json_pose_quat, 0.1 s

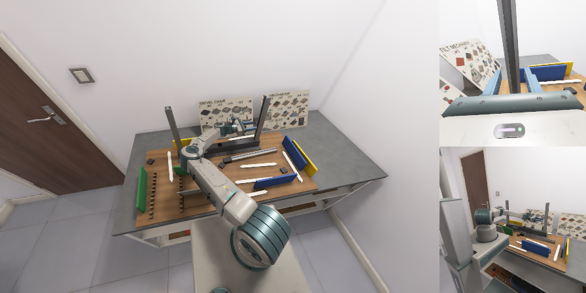R 672 -225 220, 0 -100 -1, -100 0 0, 46. Base. Head -11 49. Camera 0 135 855, 64 -13 -76, -20 -98 0
{"arm": {"position": [0.672, -0.225, 0.220], "rotation": [0.496, 0.502, -0.503, 0.499], "gripper": 0.046}, "base": [0.000, 0.000, 0.000], "head": [-0.199, 0.859]}

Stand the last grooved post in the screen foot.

{"arm": {"position": [0.669, -0.212, 0.216], "rotation": [0.483, 0.516, -0.524, 0.475]}, "head": [-0.197, 0.859]}
